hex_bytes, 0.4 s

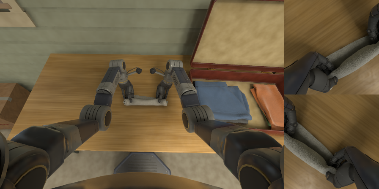R 104 725 373, -15 63 -76, -11 76 65, 11, tips 15 35 123, 21 61 124, 4 61 124, -13 58 122, -27 59 109. L -68 727 376, 14 63 -76, -11 -75 -65, 9, tips 16 -36 124, 21 -60 125, 4 -60 124, -13 -57 122, -28 -58 109. Base. Head 1 60. Camera 1561, 0 87 50, 100 0 0

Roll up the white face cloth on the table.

7FE7EE83096282983AFFF80080080080080080080080080080080080080080080080481581D6A48297D1FFF800800800800800800800800800800800800800800800800800800800800
